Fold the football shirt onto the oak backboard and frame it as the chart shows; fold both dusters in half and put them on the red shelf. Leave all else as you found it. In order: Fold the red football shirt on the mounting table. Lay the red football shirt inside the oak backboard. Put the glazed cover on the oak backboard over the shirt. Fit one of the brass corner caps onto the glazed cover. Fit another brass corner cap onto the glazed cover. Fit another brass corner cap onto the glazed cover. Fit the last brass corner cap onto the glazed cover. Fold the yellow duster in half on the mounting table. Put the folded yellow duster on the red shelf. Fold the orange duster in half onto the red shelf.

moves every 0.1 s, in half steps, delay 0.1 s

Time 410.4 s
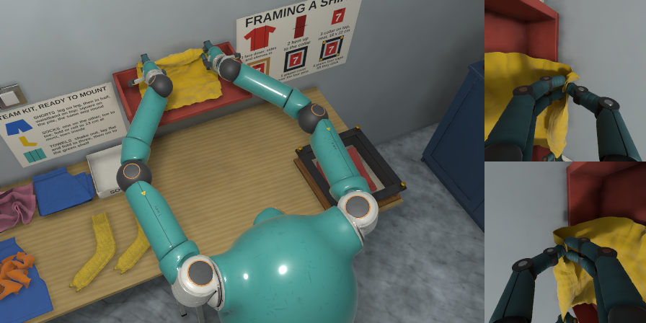C554 R469757562462541583517591463000t500493643i512508645m488508645e554749477 L415753538462540583483409537000t500508643i512492645m488492645e427744417

hold
hold
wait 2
R504500489496500498500 L504500489495500496500
R508500481491500494500 L507502480489500496500
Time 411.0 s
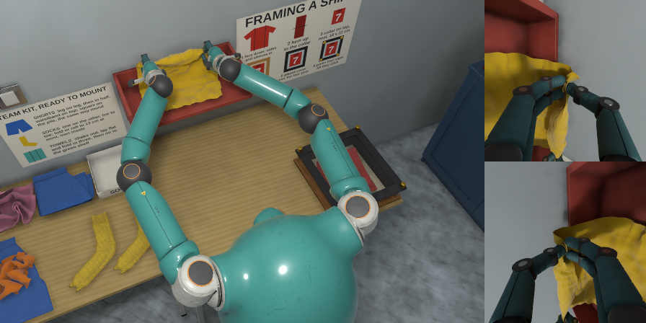C554 R469757562462541583517591463000t500493643i512508645m488508645e554749477 L415753538462540583483408537000t500508643i512492645m488492645e427744417

R511502474487500492500 L510504473485500494500
R513506470484500492500 L512510469482502493500
R514510469481500492500 L512514469480502490500
R515514466477500490500 L510518467477500490500
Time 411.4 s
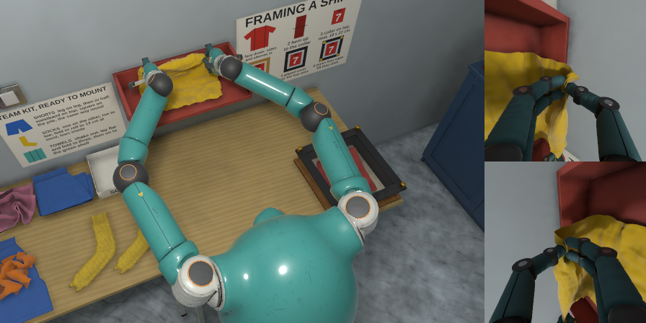C554 R472758557464550579521587455000t500493643i512508645m488508645e556747477 L417754533464550579480414546000t500508643i512492645m488492645e425742415

R514522462473498488500 L510528467474500489500
R514530459473498488500 L510538467473500488500
R512538463473500488500 L510544473470500487500
R510542470472500486500 L508546477470500487500
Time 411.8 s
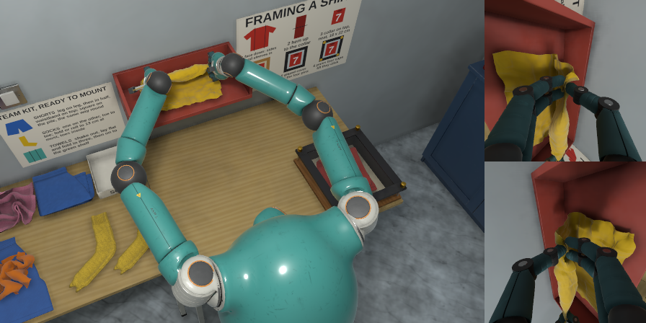C554 R475763549468566568528575440000t500493642i512508645m488508645e557746477 L420761525470567568472425561000t500508643i512492645m488492645e424741415

R508540477473500488500 L507544482473500488500
R505538484476500488500 L505542486477500490500
R504534489480500490500 L503538490480500490500
R504530492483500490500 L502534493481500492500
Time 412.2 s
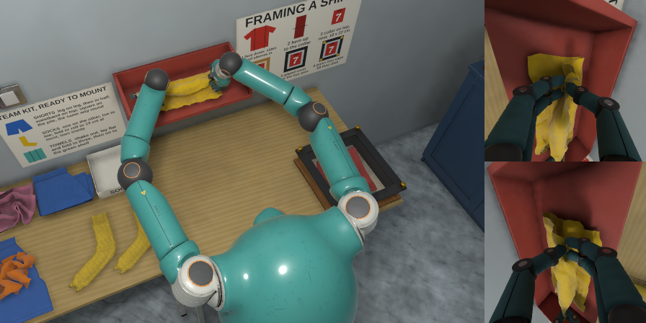C554 R477771543474579555533561428000t500493642i512508645m488508645e552747476 L421770521475580555467440573000t500508643i512492645m488492645e428742418

R504526495484500492500 L502528496485500494500
R500522497488500494500 L502524499489500496500
R499512498 L500514500493500498500
R500504500
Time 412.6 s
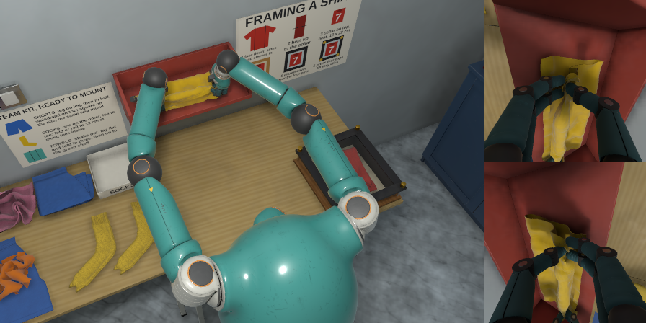C554 R478779541480588543536548420000t500494642i512508645m488508645e547747474 L422778520481588544464452580000t500508643i512492645m488492645e434744422

hold
hold
hold
hold
L500502500
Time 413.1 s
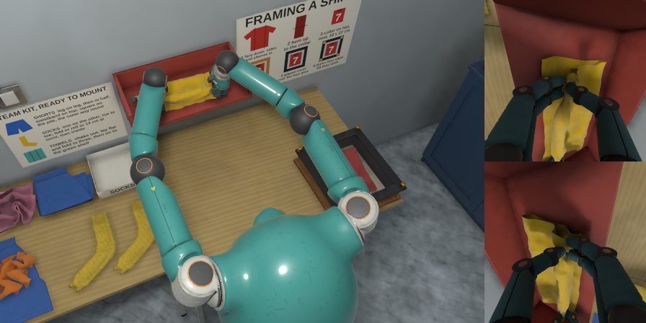C554 R478779541480588543537547420000t500494642i512508645m488508645e547747474 L422778520481588543464453581000t500508643i512492645m488492645e435744422

hold
hold
hold
R500502497497500500500 L498502497499500498500
R500506493496500498500 L498504494496500498500
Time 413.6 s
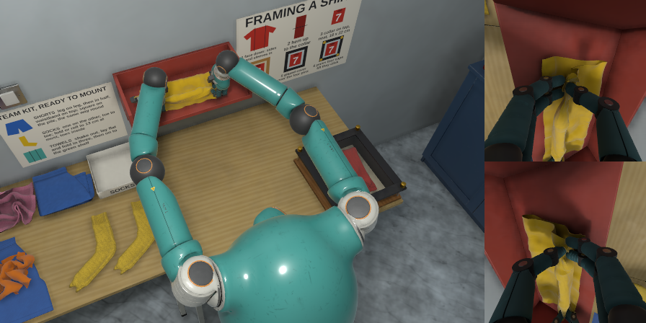C554 R478779541480588543537547420000t500494642i512508645m488508645e547747474 L422778520481588543464453581000t500508643i512492645m488492645e435744422

R497506490496500498500 L497508490494500499500
R498506487495500496500 L498508487496500498500
R499506488495500496500 L498508487496500498500
R498506491496500498500 L498506491496500498500
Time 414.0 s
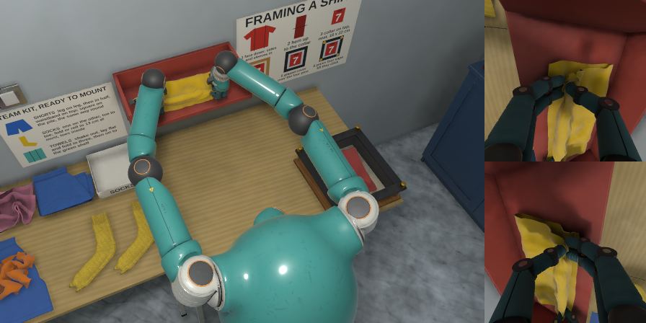C554 R477781539482590540537543418000t500494642i512508645m488508645e546747473 L421780517482590540463457582000t500508643i512492645m488491645e434744422

R501504494 L499504496
hold
hold
hold
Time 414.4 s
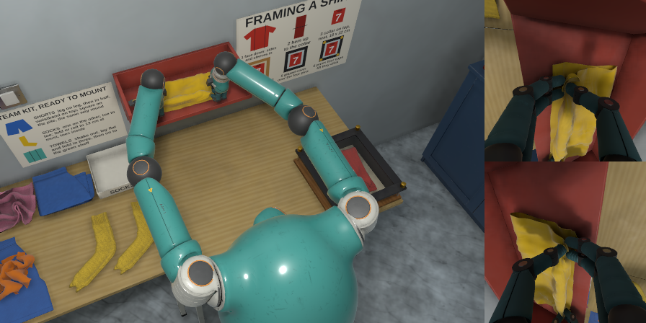C554 R477781538483591538538542417000t500494642i512508645m488508645e545748473 L421781516483591538462458583000t500508643i512492645m488491645e433745421

hold
Rt500516492i500486494m500485493 Lt500483491i500515493m500514493
Rt500511495i500490496m500489495 Lt500486493i500512494m500512495
Rt500509496i500491496m500490496 L500498500t500488494i500511495m500511495
R500498500t500506497i500494497m500494497 Lt500492497i500508497m500507497
Rt500498501i500500499m500500499 Lt500500501i500501500m500501500
Rt500493503i500504501m500504501 Lt500505502i500496501m500496501
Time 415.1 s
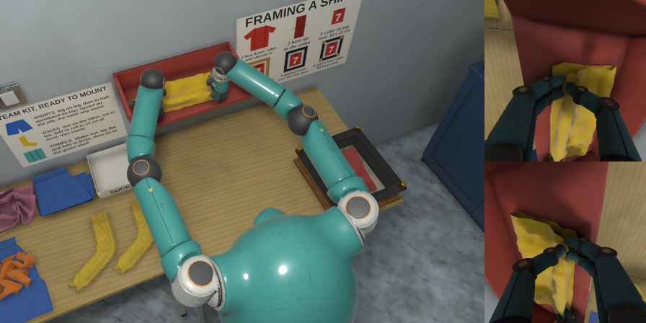C554 R477781538483591538538542417000t500493643i512508646m488508646e545747473 L421781516483591538462458583000t500508643i512492645m488491645e433745421

Rt500493503i500505501m500505501 Lt500506502i500495501m500495501
Rt500493502 Lt500506502m500495501
Rt500494500i500505500m500505500 Lt500506501i500494500m500495501
R499498498i500505500m500504500 L500498497m500496500
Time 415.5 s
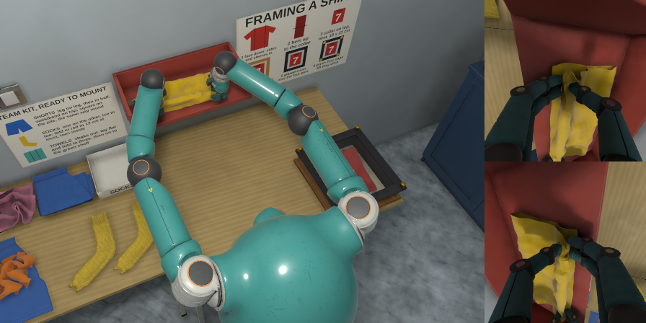C554 R477781538483591538538542417010t500485646i512513646m488513646e545747473 L421781516483591538462458583011t500515645i512487647m488487646e433745421

R499496498t500497500m500504500 L500496497t500504500i500496500m500496500
R500492497t500494500i500507500m500507500 L500494497t500506500i500494500m500493500
R502490496t500496500i500504500m500505500 L502488496t500504500i500496500m500496500
R506480491t500493500i500507500m500507500 L506476488501500502500t500507500i500493500m500493500
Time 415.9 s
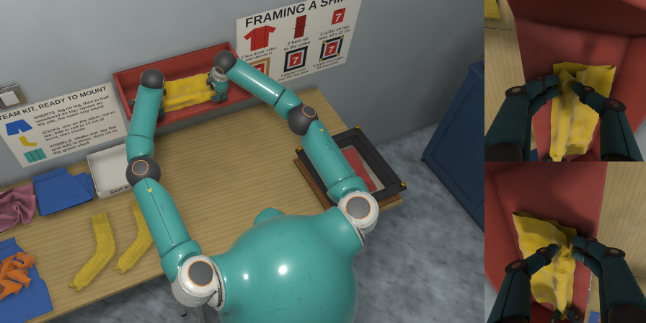C554 R477780537483591538538542417022t500480646i512519646m488519646e545747473 L421780516483591538462458583023t500521646i512481646m488481646e433744421

R510468483501502502500t500496500i500504500m500504500 L510466477502500503500t500504500i500496500m500496500
R512462476504500502500t500495500i500505500m500505500e532480509 L512460469504498502500t500505500i500495500m500495500
R512462476504500502500t500496500i500504500m500504500e532480509 L513460468i500496500m500496500
R510464477 L514462469503500500500t500503500
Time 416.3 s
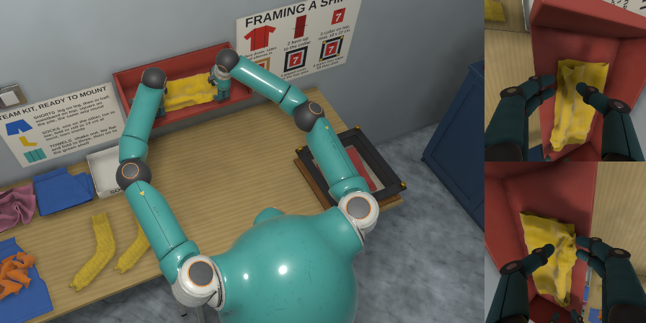C554 R479773533482590540537544418033t500474646i512525646m488525646e550744474 L423772511481590540462455581034t500526646i512476646m488475646e427741417

R510472480503500500500i500502500m500502500 L512470473i500498500m500498500
R510470483 L509470478501500502500
R508476484t500499500i500501500m500501500 L510476480501500502500t500501500i500499500m500499500
R506480485500500500500 L510480483503500500500
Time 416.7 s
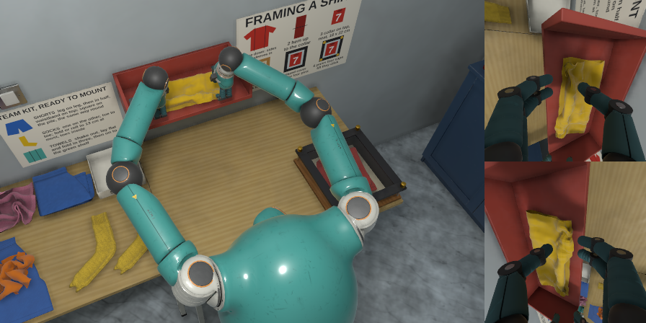C554 R481766529481589542536546419038t500472646i512527646m488527646e554741476 L426765505480589542463454581038t500528646i512473647m488473647e422738412

R506484488 L506484485
R504490492 L504490492
hold
L500500500
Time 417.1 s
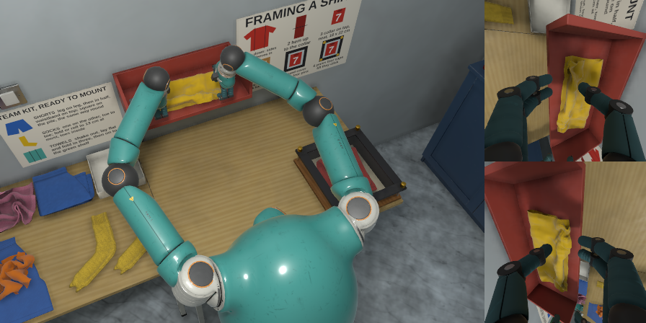C554 R482763527481589542536546419039t500471646i512527646m488528646e556740476 L427762503480588543463453580039t500529646i512473647m488473647e420736410

hold
R500500500501500502500 L498502497t500501500i500498500m500499500
R508502494 L496506481497502500500
R518508487 L494512462494502499500t500503500i500497500m500497500
R521510482 L491516449493500498500
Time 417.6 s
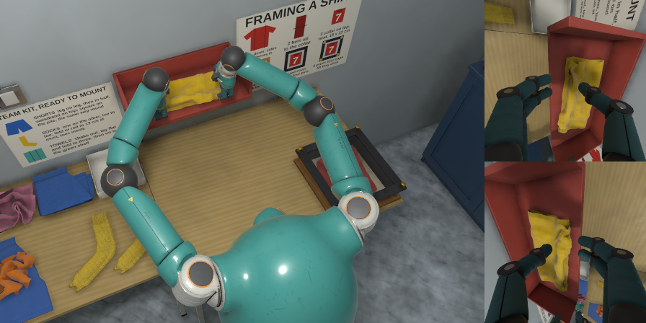C554 R483763527481588543536547419039t500471646i512527646m488528646e558740476 L427763501481589542463454581041t500529646i512471647m488472647e419736409

R523510480 L489522443492500496500t500504500i500497500m500496500
R526512478 L489528438492500496500
R529516476 L486534435489500496500t500503500i500496500m500496500
R529516476500498500500 L483544435488500494500t500503500
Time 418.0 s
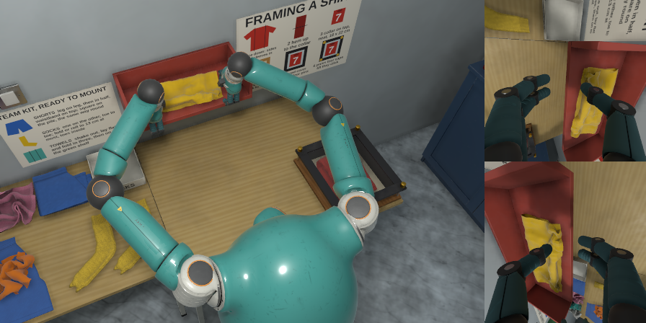C554 R488766522480588543536547420039t500471646i512527646m488528646e565742478 L425768489483591537462459583048t500533646i512469647m488468647e411739400

R528518477 L479552436485500494500t500504500i500496500m500496500
R526520478 L477562437484502492500t500503500e469518456
R526520478 L477572440483500490500t500503500i500497500m500497500
R526520478 L477582442481500492500
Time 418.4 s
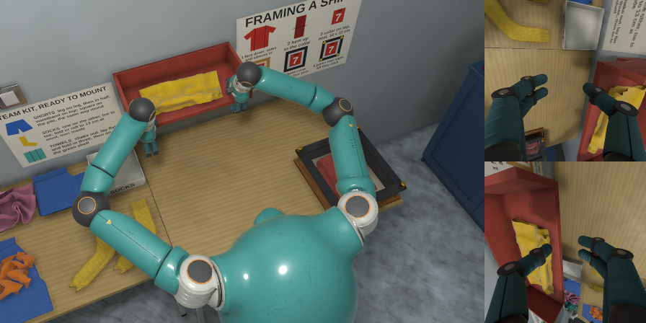C554 R494770517480588543537548420039t500471646i512527646m488528646e573746480 L421779474487595528461469587055t500537646i512465647m488465647e403743390

R523522480 L477588447481500492500t500503500i500497500m500497500
R520520483 L479590453484500492500t500502500
R516518485 L481590459484500492500t500502500i500497500m500497500
R513518488 L482588466485500494500
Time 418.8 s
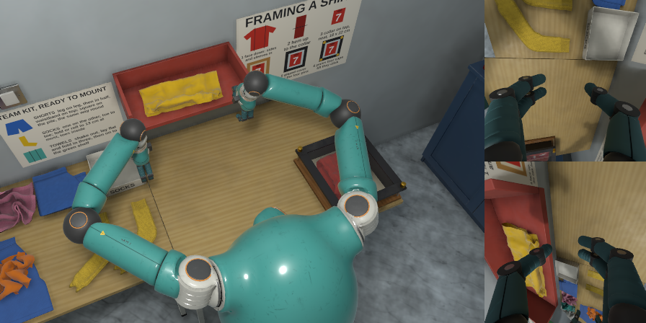C554 R499774512480588543537548420039t500471646i512527646m488528646e579748481 L416798462493599515460483590060t500539646i512462646m488462647e397750383

R512516489 L484582475486500495500t500502500i500498500m500498500
R508514491 L487574482489500496500
R506512495 L488566487491500494500t500502500
R503510498 L490560490492500496500i500499500m500499500
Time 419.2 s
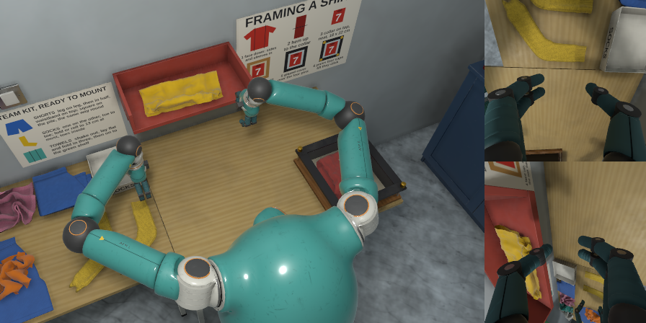C554 R501778509480588543537548420039t500471646i512527646m488528646e582750481 L412816456497600505459494591064t500541646i512460646m488460646e396758381

R502508499 L492550493493500498500
L495530496
R500502500
hold
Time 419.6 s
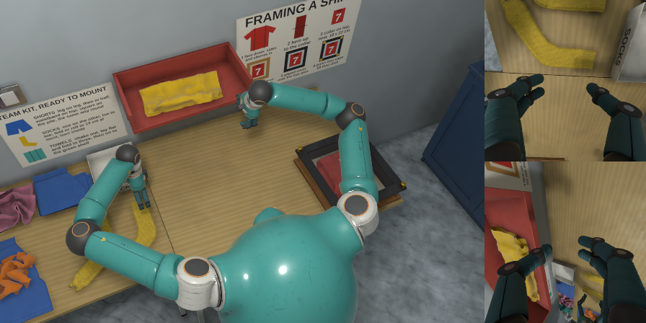C554 R502780509480588543537547420039t500471646i512527646m488528646e583751481 L410827454500600500459500591066t500542646i512460646m488460646e396763381

hold
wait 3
L500498500
hold
hold
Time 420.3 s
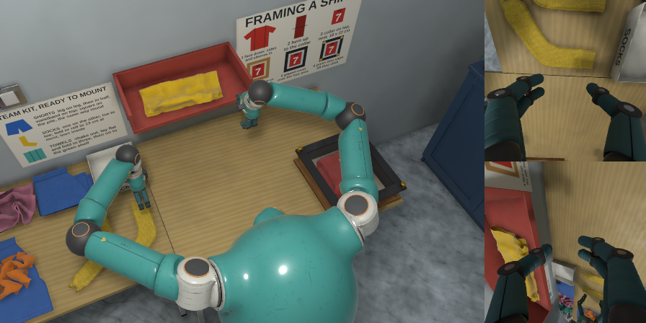C554 R502780509480588543537547420039t500471646i512527646m488528646e583751481 L410827454500600500459499591066t500542646i512460646m488459646e396762381

hold
B499501500
B496507500
B491515500
L498500497 B487522500
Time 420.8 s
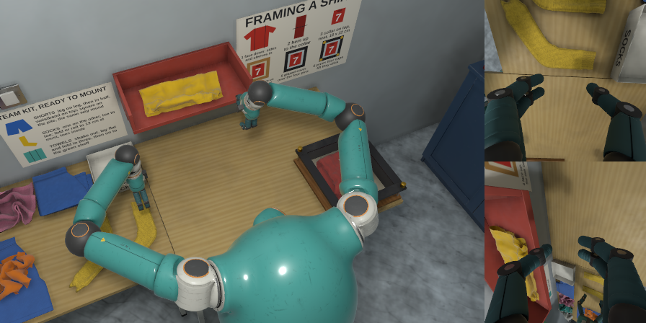C554 R501780508480588543537547420039t500471646i512527646m488528646e582751480 L410827453499600500459500591066t500542646i512460646m488460646e395762380

B484527501
B482531501
B482532501
B483530500
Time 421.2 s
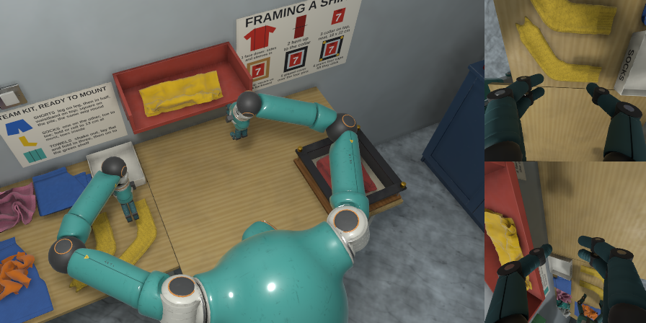C554 R492780496480588543537547420039t500471646i512527646m488528646e575751469 L401827441499600500459499591066t500542646i512460646m488459646e388762369

R500500500 B484527500
B487522500
B491516501
B495509500
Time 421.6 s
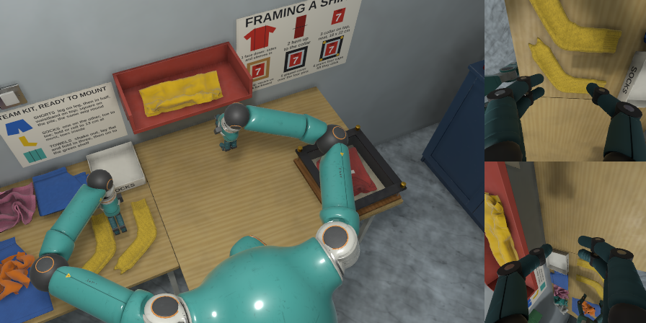C554 R484779484480588543537547420039t500471646i512527646m488528646e567751458 L393827429500600501459499591066t500542646i512460646m488459646e380762358

hold
B500504500
B500509501
B500515500
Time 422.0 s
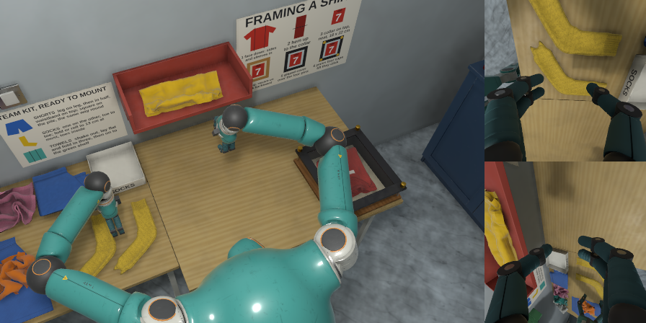C554 R483780484480588543537547420039t500471646i512527646m488528646e564751456 L392827429499600500459499591066t500542646i512460646m488459646e378762355

B500520500
B500524500
B500527500
B500530500
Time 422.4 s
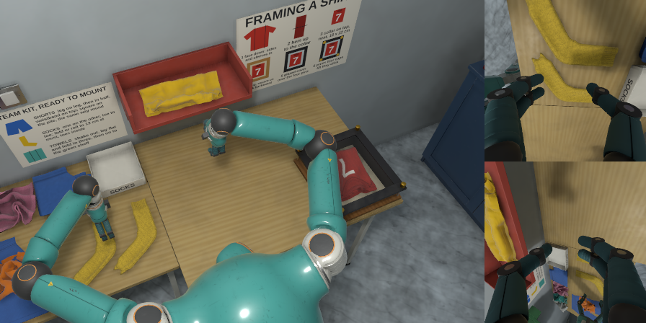C554 R474780480480588543537547420039t500471646i512527646m488528646e557751452 L383827424499600500459499591066t500542646i512460646m488459646e370762352

B500533500
B500535500
B500536500
B500537500
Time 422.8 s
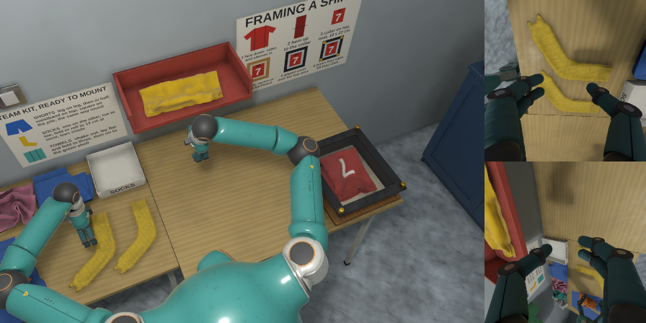C554 R461779473480588543537547420039t500471646i512527646m488528646e544751446 L370827418500600500459499591066t500542646i512460646m488459646e357762346

B500537500
B500536500
B500534500
B500531500
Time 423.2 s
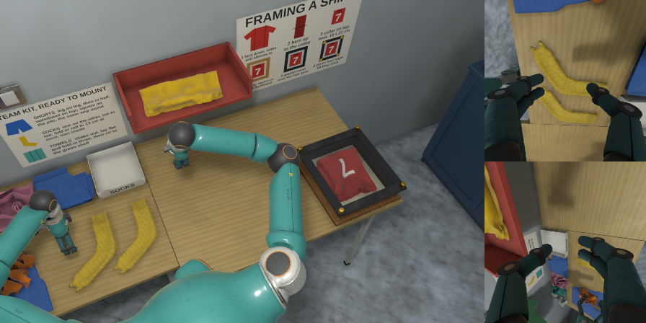C554 R446779467480588543537547420039t500471646i512527646m488528646e530751440 L355827411500600500459499591066t500542646i512460646m488459646e343762339

B500528500
B500525500
B500522500
B500517500
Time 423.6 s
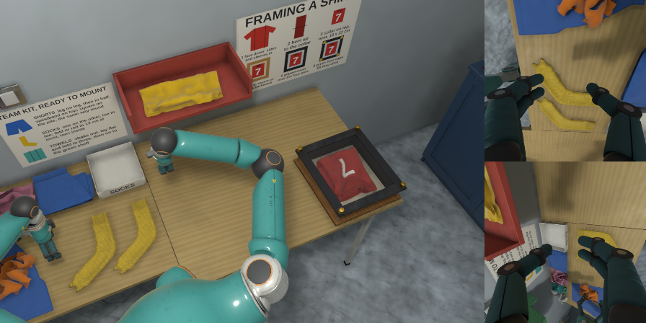C554 R435779462480588543537547420039t500471646i512527646m488528646e518751434 L344827406500600500459499591066t500542646i512460646m488459646e331762334

B500512500
B500508500
hold
B502504500
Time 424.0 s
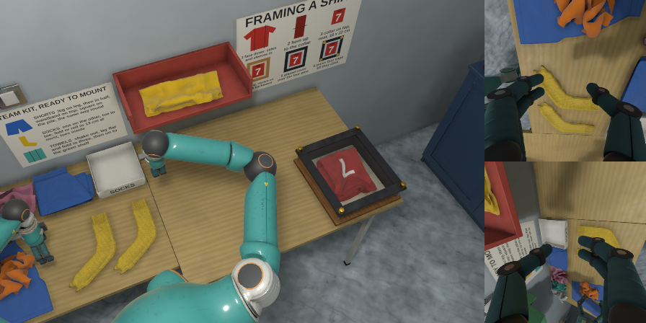C554 R431779459480588543537547420039t500471646i512527646m488528646e513751432 L340827404500600500459499591066t500542646i512460646m488459646e326762331

B505510500
B509517500
B512523500
B514528500
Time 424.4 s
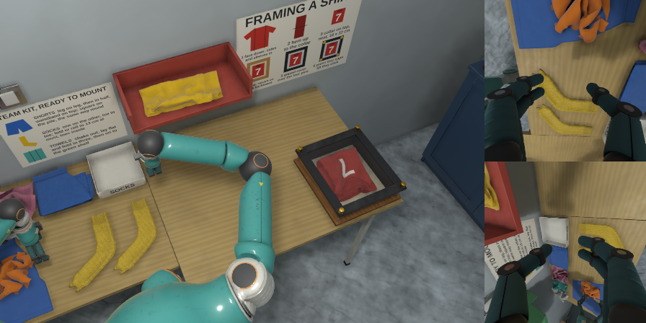C554 R425779460480588543537547420039t500471646i512527646m488528646e508751432 L334827405499600500459499591066t500542646i512460646m488459646e321762332

B516532500
B517534500
B517534500
B517532500
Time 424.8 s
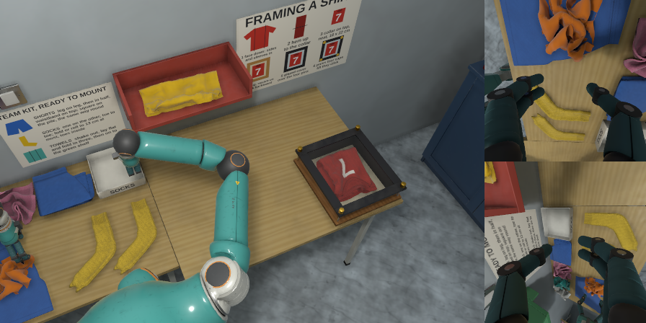C554 R409779460480588543537547420039t500471646i512527646m488528646e493751433 L318827405499600500459499591066t500542646i512460646m488459646e306762332

B515530500
B513526500
B511521500
B508515500
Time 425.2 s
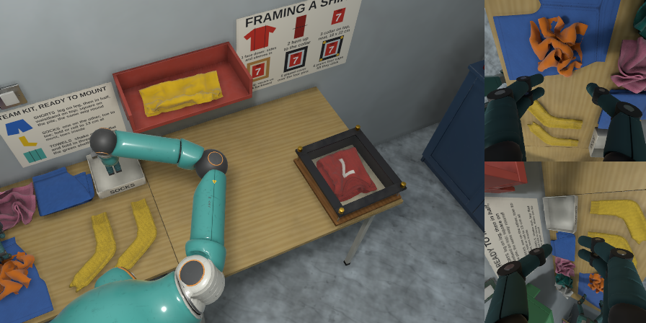C554 R395780461480588543537547420039t500471646i512527646m488528646e478751433 L304827406500600500459500591066t500542646i512460646m488459646e291762333

B504509500
hold
hold
hold
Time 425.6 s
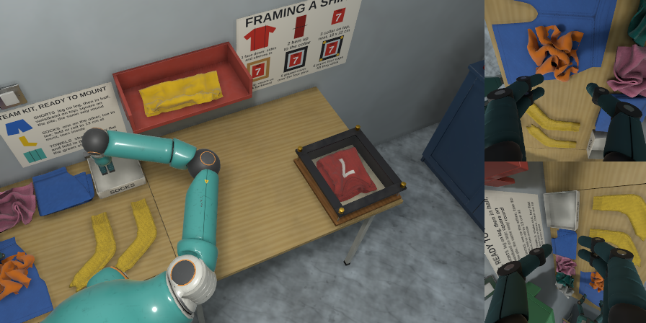C554 R391780461480588543537547420039t500471646i512527646m488528646e473751433 L300827406500600500459500591066t500542646i512460646m488459646e286762333

hold
hold
hold
hold
